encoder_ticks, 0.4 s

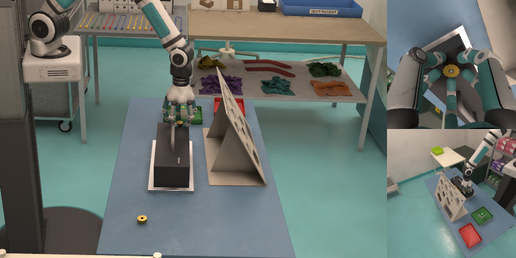R joints 29 36 107 0 36 63, 510 -244 932, 0 0 -100, -4 -100 0, 40, tips 0 -28 147, 27 -8 147, 16 23 147, -17 23 147, -27 -9 147. Torso joints 760. Base. Camera 204 -1991 1802, 18 87 -45, 98 -18 4
2374,2462,3270,2051,2461,2768,40,0,-28,147,27,-8,147,16,23,147,-17,23,147,-27,-9,147,760,0,0,2048

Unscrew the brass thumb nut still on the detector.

2374,2462,3272,2051,2458,2767,35,0,-24,147,23,-8,147,14,19,147,-15,20,147,-23,-8,147,760,0,0,2048
